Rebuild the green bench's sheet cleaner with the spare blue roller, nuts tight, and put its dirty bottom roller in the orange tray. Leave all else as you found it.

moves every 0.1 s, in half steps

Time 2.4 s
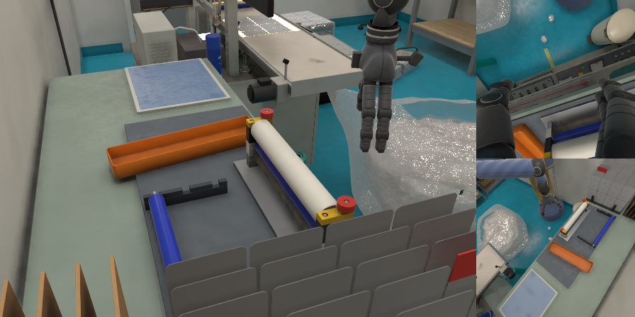C533 R570606451500600500487500401152t500408677i515590678m485590678e640507530

R502498498
R502494498
R502488498e498494500
R502476498e498484500
R502466496e498474500
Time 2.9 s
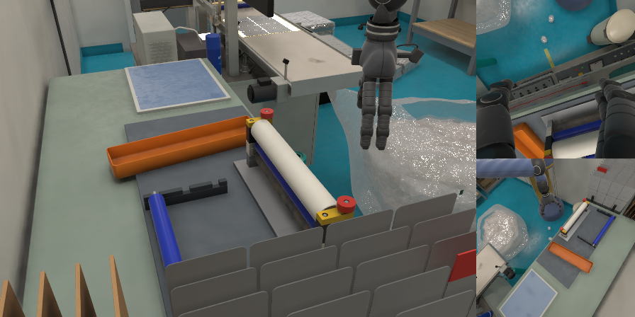C533 R569604451500600500487500401152t500408677i515590678m485590678e641505530

R502460496e500466500
R502450498e500460500
R502446498e500458500
R502450498e500462500
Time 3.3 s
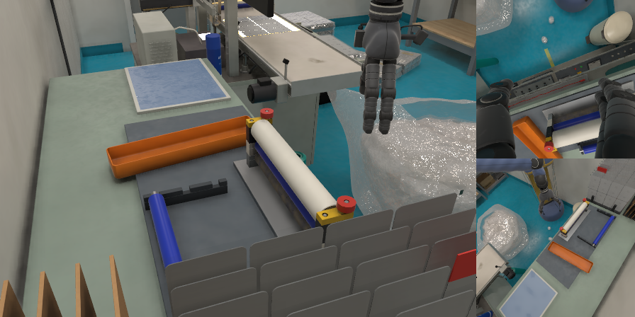C533 R570594451500600500487500401152t500408677i515590678m485590678e641496530

R502458498e498468500
R502460498e498468500
R500460496e498464500
R502458496e498464500
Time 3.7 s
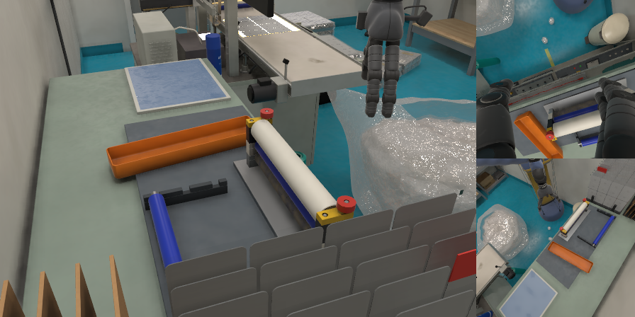C533 R570586451500600500487500401152t500408677i515590678m485590678e641488530

R502454496e498462500
R502452498e500460500
R502460498e498466500
R502458498e498466502
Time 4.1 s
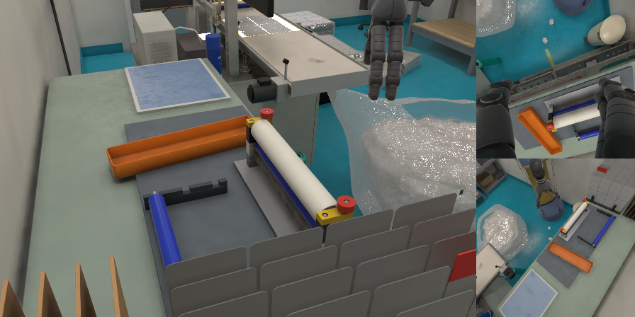C533 R570578451500600500487500401152t500408677i515590678m485590678e641479530

R502450498e498460500
R502448496e500458500
R502456496e498464500
R502458496e498464500
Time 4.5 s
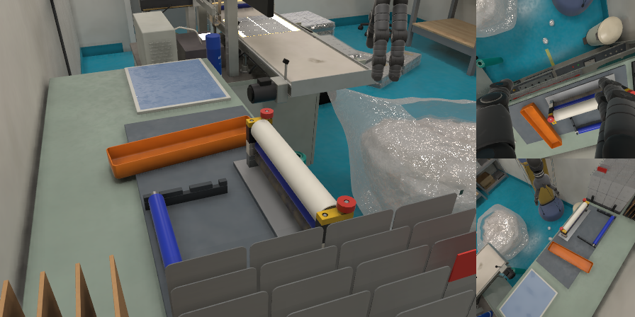C533 R570568451500600500487500401152t500408677i515590678m485590678e641470530

R502458498e498462500
R502456498e498462500
R502452496e500460500
R502456496e500464500
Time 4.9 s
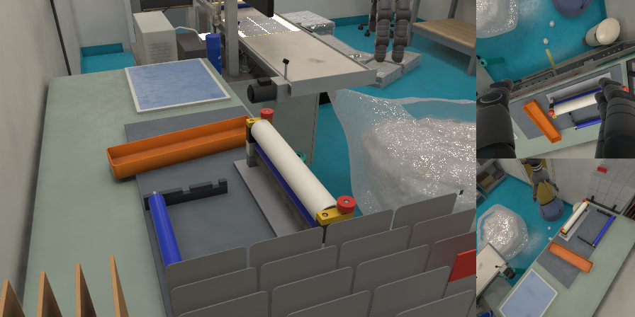C533 R570559451500600500487500401152t500408677i515590678m485590678e641460530

R502462496e498468500
R502460498e498466502
R502460498e498464502
R502468498e498470502
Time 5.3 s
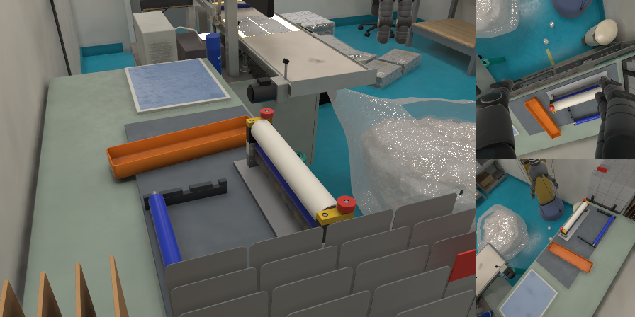C533 R569551451500600500487500401152t500408677i515590678m485590678e641452530

R502480496e498484500
R502490496
hold
R502494498
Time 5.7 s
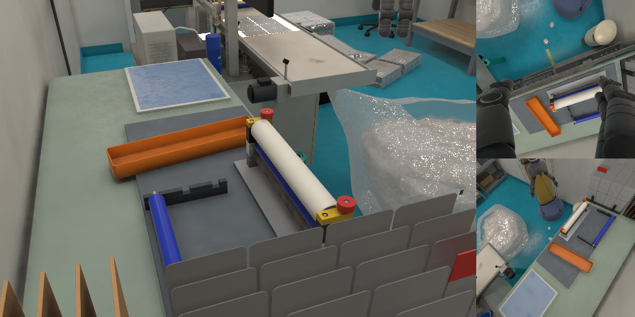C533 R569549451500600500487500401152t500408677i515590678m485590678e640450530

hold
hold
R484504496500494500500t500503500i500497500m500497500e492488485
R460514494500488500500t500512500i500489500m500489500e483470466
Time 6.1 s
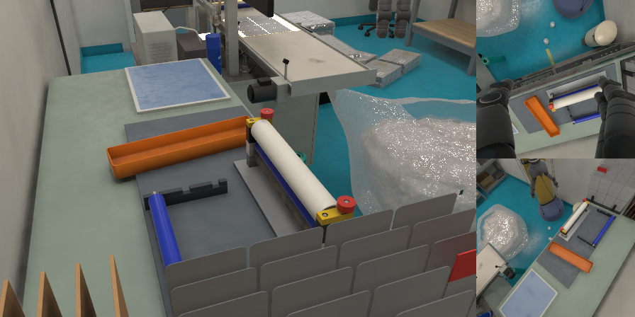C533 R567550451500600500490500400152t500411677i515588679m485588679e640448529

R433526491500480500500i500489500m500489500e472456441
R414534491502474502500t500510499i500490499m500490499e466452424
R406534494502470502500t500507499i500490499m500490499e460478423
R404534494500470502500t500506500i500489500m500489500e455508427
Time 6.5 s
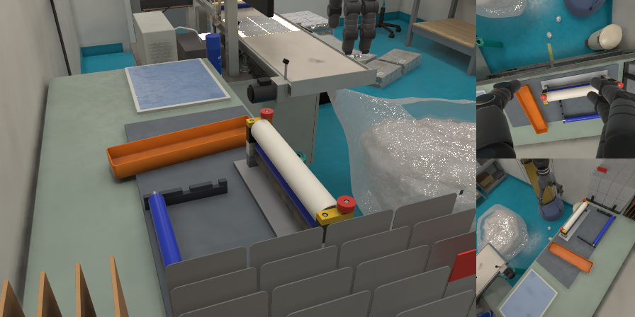C533 R551556450501600500507500400128t500423677i515574678m485574678e633440514

R404538494500470502500t500506500i500488500m500488500
R404538494500470504500t500507500i500488500m500488500
R408540494500472504500t500507500i500488500m500488500
R412542493502474504500t500508500i500488500m500488500
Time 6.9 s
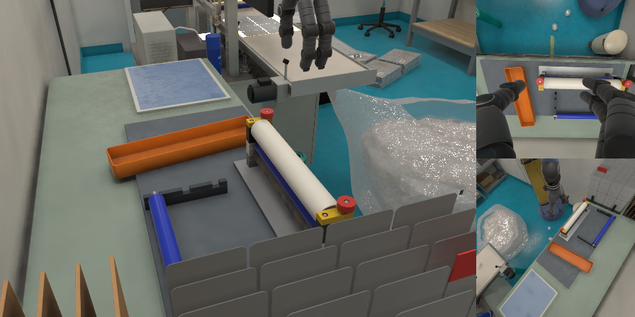C533 R530565450501600499528499404105t500432677i515559678m485559678e623446498

R431542491502478504500t500508500i500488500m500488500
R452538493502484504500t500509500i500488500m500488500
R476528497502492504500t500509500i500488500m500488500
R492518499500496502500t500510500i500488500m500488500
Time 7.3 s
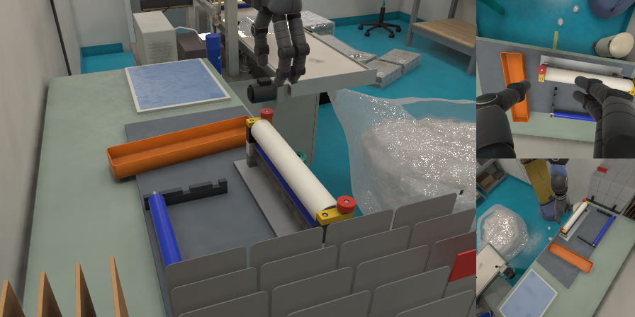C533 R519574449500600500540500408076t500444677i515543678m485543678e618453487

R500508498t500509500i500488500m500488500
Rt500511500i500495500m500495500
Rt500512500i500495500m500495500
Rt500512500i500496500m500496500
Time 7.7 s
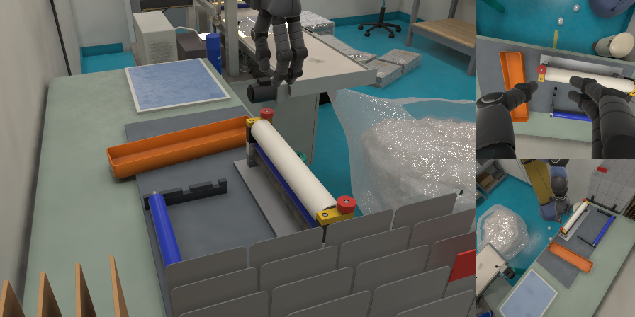C533 R518575449500600500540500408054t500458677i515534678m485534678e617455487

Rt500511500
Rt500509498i500491498m500491498
R504494496t500503500i500499500m500499500
R506494497t500501500
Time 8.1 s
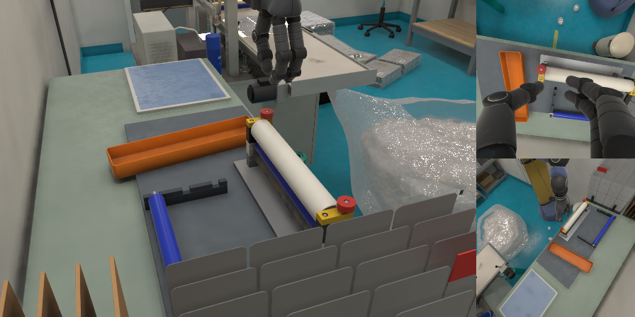C533 R518575448500600500540500408039t500467676i515528677m485528677e617455487

R506494497i500504501m500504501
hold
Ri500501500m500501500
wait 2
R506498503 B501500501
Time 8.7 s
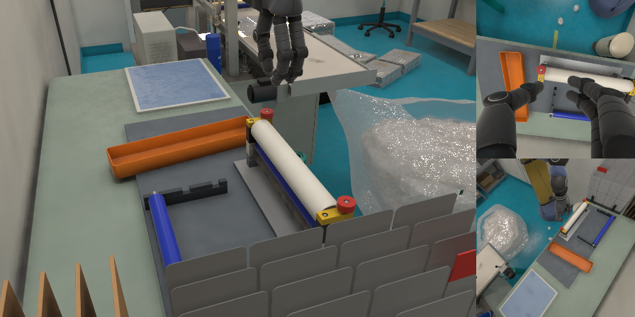C533 R519575448500600500540500408042t500466676i515531678m485531678e617454487

R509496507502502500500 B501500503
R511496513 B502500504
R512496517500502500500 B503500506
R516498522500504500500 B504500507
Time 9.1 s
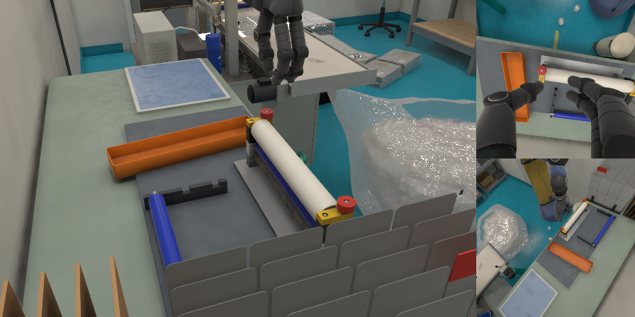C533 R519575449500600500540500408042t500467676i515531678m485531678e617454489

R519498526500504500500 B504500509
R523496531500504500500 B505500510
R524496535500504500500 B506500512
R526496539500506500500 B507500513
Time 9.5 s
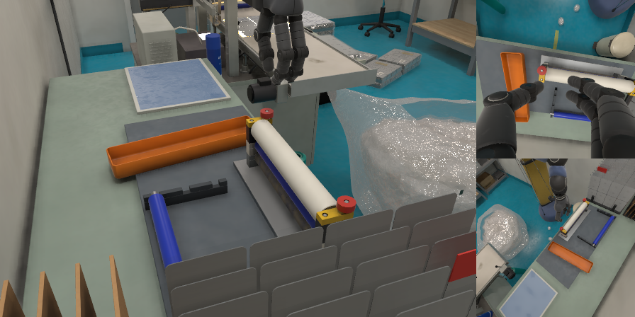C533 R519575449500600500540501408042t500467676i515531678m485531678e614453493

R530498543500506500500 B507500514
R533498548500506500500 B508501516
R535498550500506500500 B508501517
R537496554500508498500 B509500517
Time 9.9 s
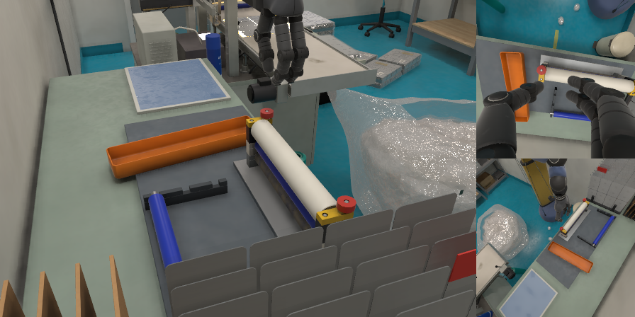C533 R519575449499600500540500408042t500467676i515531678m485531678e611452498

R538496558500508498500 B510500519
R540496562500508500500 B510500520
R541498565500508500500e528500559 B510500521
R545496567500508500500e532496562 B511501522
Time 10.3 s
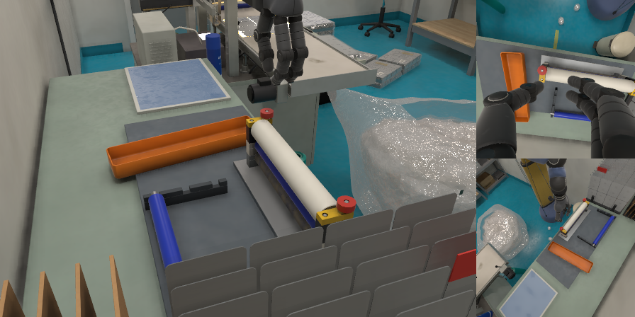C533 R519575449499600500540500408042t500467676i515531678m485531678e607451505

R547496567500508498500e532500562 B511501522
R547496569500510498500e534504564 B512500523
R547496573500510500500e537504568 B512500524
R548498577500510500500e541502571 B512501524
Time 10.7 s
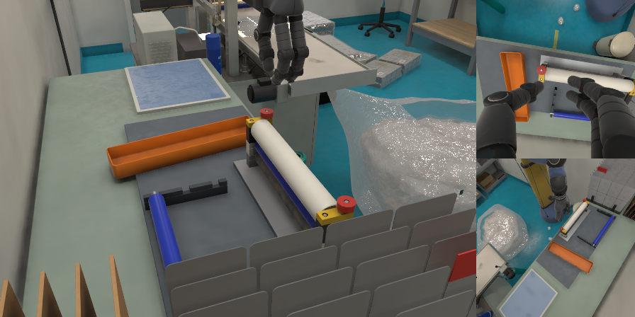C533 R519575449499600500540500408042t500467676i515531678m485531678e602450510

R550498578500510498500 B512501524
R550496576500510498500 B513500525
R552494576500510500500 B513500525
R550496578500510500500 B513500525
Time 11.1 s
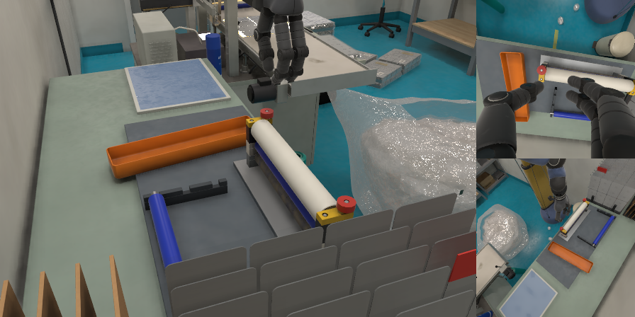C533 R519575449499600500540500408042t500467676i515531678m485531678e597450516

R552498580502510498500 B513501525
R550498578502510498500e545508565 B512501525
R550496578500510500500e549508568 B512500525
R550494576500510500500e551508568 B513500525
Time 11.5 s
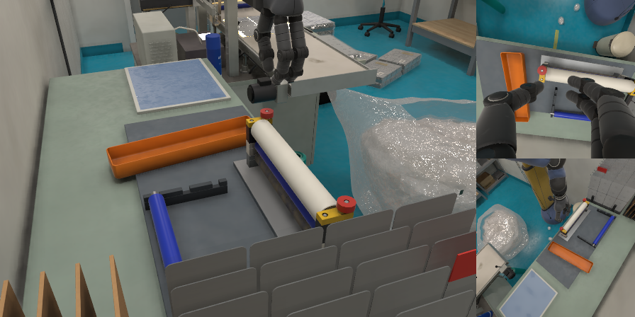C533 R519575449499600500540500408042t500467676i515531678m485531678e593451520

R550496578500510498500e549514566 B513501525
R549498573500508498500e550514564 B512501524
R547498571502508498500 B511500523
R547496569502510500500 B511500523
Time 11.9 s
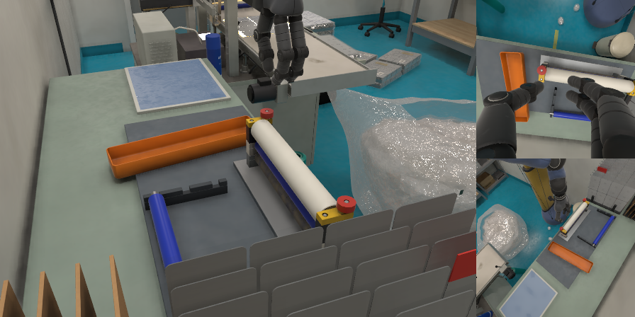C533 R519575449500600500540500408042t500467676i515531678m485531678e590453523

R547496569500510500500 B511500523
R543496567500508498500 B511501521
R541496565500508498500 B511501521
R540498561502508500500e547520551 B510500520
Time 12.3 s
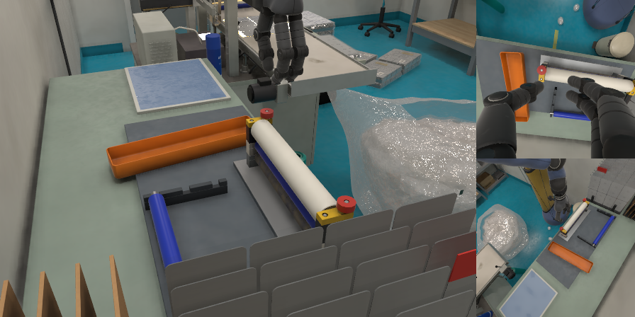C533 R519575448500600500540500408042t500467676i515531678m485531678e587458526

R538498556502508500500e545516547 B509500518
R537496554500506500500 B509500517
R535496552500506498500 B509500517
R531496548502506498500 B508500516
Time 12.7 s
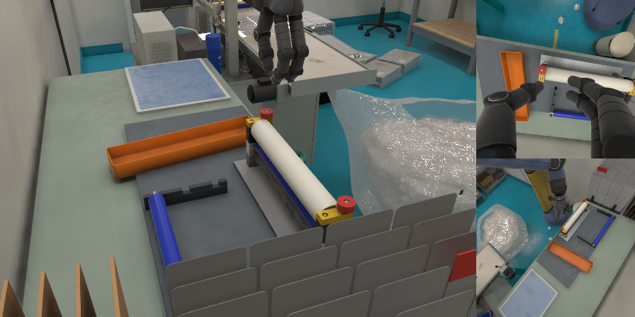C533 R519575448499600500540500408042t500467676i515531678m485531678e586462529

R528498541502506500500 B507500514
R526498537500506500500 B506500512
R525496533 B505501511
R523496531500504500500 B505501510
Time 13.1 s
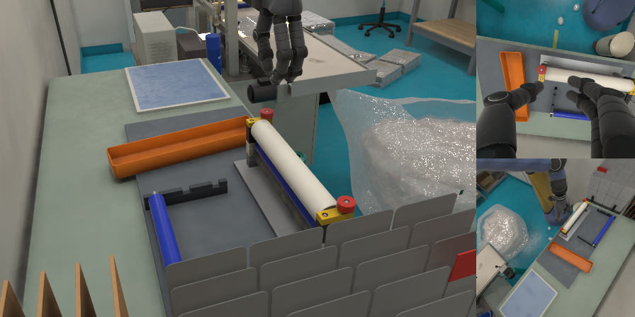C533 R519575448500600500540500408042t500467676i515531678m485531678e586467530

R520496524 B505500508
R514498520502502500500 B504500507
R510498517 B502500506
R509496511500502500500 B502500504
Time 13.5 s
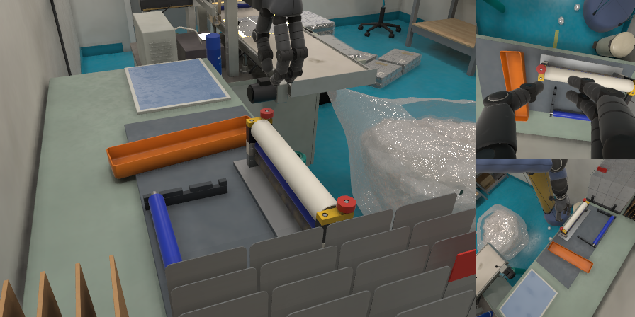C533 R519575448500600500541500409042t500467676i515531678m485531678e585470530

R510494505500502500500
R506496501
hold
hold
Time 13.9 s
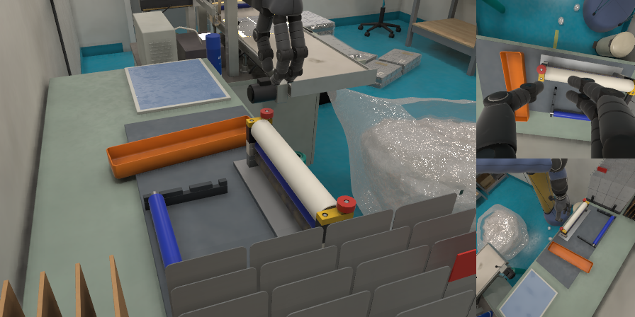C533 R519575448500600500540500408042t500467676i515531678m485531678e585471530

R501512508500524500500
R498530518500550500500
R497550530500576500500
R496560536500592500500
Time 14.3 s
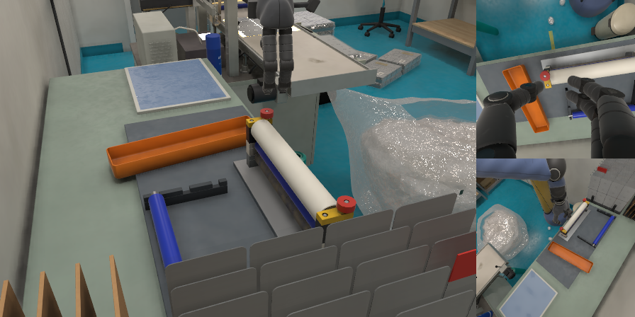C533 R518583453500600501499501400042t500467676i515531678m485531678e586473531

R496566540500600500500e511516509
R496564536500596502500
R497558524500572502500
R501554514500540502500
